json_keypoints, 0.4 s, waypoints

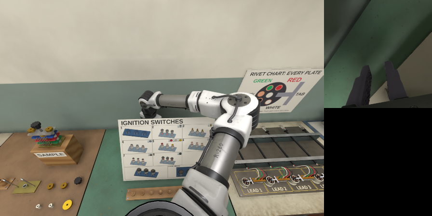R 746 25 90, 9 -6 -99, -63 -78 -1, 23. Base. Camera 254 -4 677, 75 -4 -66, -5 -100 0
{"arm": {"points": [735.2, 32.2, 208.9, 759.1, 41.7, 89.7, 732.4, 8.6, 89.3]}, "base": [0.0, 0.0, 0.000]}

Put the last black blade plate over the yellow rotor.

{"arm": {"points": [758.8, -116.4, 208.9, 783.8, -111.4, 89.8, 751.9, -139.5, 89.5]}, "base": [0.0, -0.1, 0.000]}
